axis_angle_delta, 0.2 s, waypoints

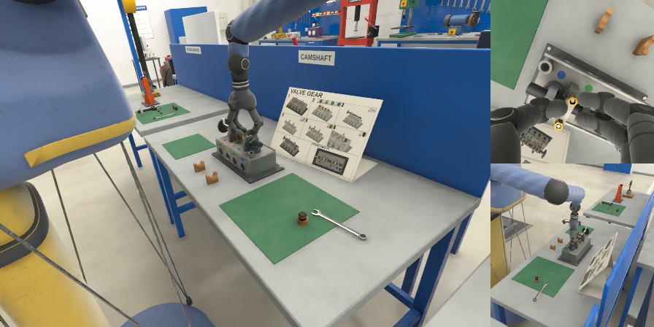R 611 14 151, 0 0 -100, -23 97 0, 11, tips 0 -18 159, 15 16 160, -15 16 160. Camera -11 -726 539, 56 68 -47, 74 -67 -10

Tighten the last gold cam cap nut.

position: -0.2 0.3 0.0; rotation: 0.00 0.00 1.00 25.0; gripper: 1.1; index: 0.0 0.1 0.0; middle: 0.0 -0.1 0.0
